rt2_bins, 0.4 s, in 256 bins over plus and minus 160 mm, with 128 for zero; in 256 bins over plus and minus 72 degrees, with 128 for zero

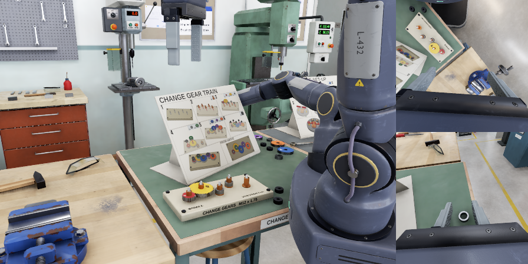R 661 -443 55, 64 58 -50, 67 -74 -1, 41. L 402 192 418, 0 0 -100, 0 100 0, 110. Base. Camera 177 770 449, 31 -91 -29, -95 -33 1

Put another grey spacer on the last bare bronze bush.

0 127 127 118 127 128 128 161 128 128 128 128 128 128 0 128 128 128
